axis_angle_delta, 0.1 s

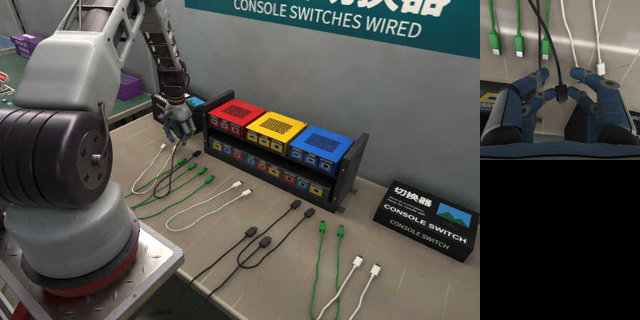R 717 339 875, 0 -1 -100, -15 99 0, 31, tips 18 -24 147, 18 23 147, -18 19 148, -18 -14 144. Base. Camera 66 -386 1481, 66 46 -59, 58 -81 2

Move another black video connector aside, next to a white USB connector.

position: 1.3 0.1 -3.5; rotation: 0.79 -0.32 0.51 0.7; gripper: 3.1; index: 0.0 0.0 0.0; middle: 0.0 -1.1 -0.3; ring: 0.0 1.0 -0.4
base: 0.0 0.0 0.0
